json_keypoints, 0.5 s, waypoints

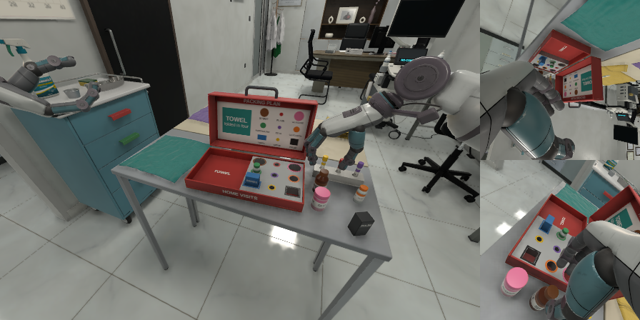R 666 -305 123, 1 1 -100, 43 90 1, 57, tips 21 20 153, 29 99 154, 6 96 154. L 778 318 337, 62 -73 28, 31 55 77, 52, tips 21 -22 153, 30 -94 155, 6 -94 154. Base. Head -6 36. Camera 265 -9 441, 80 -9 -59, -11 -99 0
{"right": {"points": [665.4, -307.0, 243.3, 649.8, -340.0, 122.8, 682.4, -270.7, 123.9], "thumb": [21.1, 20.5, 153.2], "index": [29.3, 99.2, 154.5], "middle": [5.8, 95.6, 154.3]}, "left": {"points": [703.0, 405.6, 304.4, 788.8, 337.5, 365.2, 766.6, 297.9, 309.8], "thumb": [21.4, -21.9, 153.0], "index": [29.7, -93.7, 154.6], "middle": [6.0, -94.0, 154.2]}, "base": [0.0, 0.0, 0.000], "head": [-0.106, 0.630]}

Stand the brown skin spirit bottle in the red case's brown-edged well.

{"right": {"points": [665.0, -310.1, 234.6, 650.8, -341.3, 114.5, 679.8, -278.2, 114.7], "thumb": [21.1, 21.7, 153.2], "index": [29.5, 93.0, 154.5], "middle": [5.8, 92.3, 154.3]}, "left": {"points": [704.1, 405.3, 303.9, 789.9, 337.2, 364.4, 767.8, 297.7, 309.3], "thumb": [21.6, -22.1, 153.1], "index": [29.7, -93.9, 154.6], "middle": [6.0, -94.2, 154.3]}, "base": [0.4, 0.4, 0.001]}
